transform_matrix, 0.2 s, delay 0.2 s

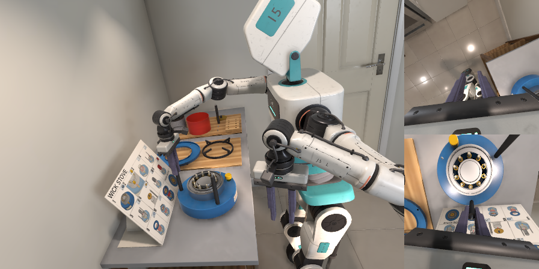R 587 0 170, 0 0 -100, 29 96 0, 17. L 220 420 257, 0 0 -100, 92 -39 0, 37. Base. Camera 335 972 829, 10 -89 -45, -98 -2 -18
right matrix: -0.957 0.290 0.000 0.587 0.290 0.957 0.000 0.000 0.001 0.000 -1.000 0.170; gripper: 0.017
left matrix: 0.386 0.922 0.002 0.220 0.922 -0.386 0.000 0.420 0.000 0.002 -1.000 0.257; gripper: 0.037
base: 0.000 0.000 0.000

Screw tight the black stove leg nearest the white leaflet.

right matrix: -0.405 0.914 0.000 0.586 0.914 0.405 0.000 0.000 0.000 0.000 -1.000 0.172; gripper: 0.008
left matrix: 0.386 0.922 0.003 0.220 0.922 -0.386 0.000 0.420 0.001 0.003 -1.000 0.257
